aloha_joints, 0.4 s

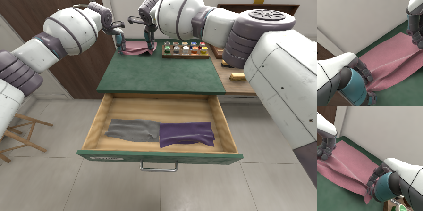R joints 126 7 -93 52 -116 63 -127, 1029 71 848, -1 0 -100, 100 -1 -1, 0, tips 23 65 149, 30 82 153, 5 77 153. L joints 114 32 -69 59 59 -63 26, 1043 265 824, -2 -1 -100, -100 1 1, 33, tips 21 -31 153, 30 -84 155, 6 -84 154. Torso joints 281. Base. Camera 253 1 1223, 62 1 -79, 2 -100 0
[1.985, 0.562, -1.211, 1.031, 1.029, -1.102, 0.459, 0.28, 0.021, -0.031, 0.153, 0.030, -0.084, 0.155, 0.006, -0.084, 0.154, 2.203, 0.128, -1.620, 0.914, -2.030, 1.107, -2.219, 0.00, 0.023, 0.065, 0.149, 0.030, 0.082, 0.153, 0.005, 0.077, 0.153, 0.281, 0.000, 0.000, 0.000]

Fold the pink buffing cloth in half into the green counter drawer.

[1.982, 0.562, -1.211, 1.029, 1.028, -1.098, 0.458, 0.28, 0.021, -0.031, 0.153, 0.030, -0.085, 0.155, 0.006, -0.085, 0.154, 2.203, 0.127, -1.620, 0.913, -2.030, 1.107, -2.219, 0.00, 0.026, 0.090, 0.135, 0.029, 0.065, 0.148, 0.006, 0.069, 0.150, 0.281, 0.000, 0.000, 0.000]
